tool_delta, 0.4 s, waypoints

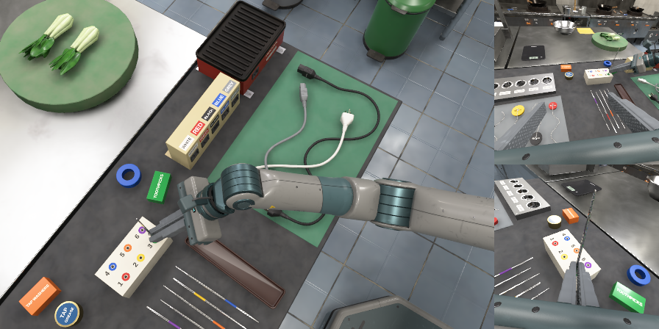R -182 879 199, -71 67 -20, -27 0 96, 4. L -101 694 -215, -51 59 62, 65 -21 73, 128. Camera 974, 2 92 38, 100 -2 0

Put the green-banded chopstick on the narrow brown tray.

R522500480500500499496 L500501500500500500500
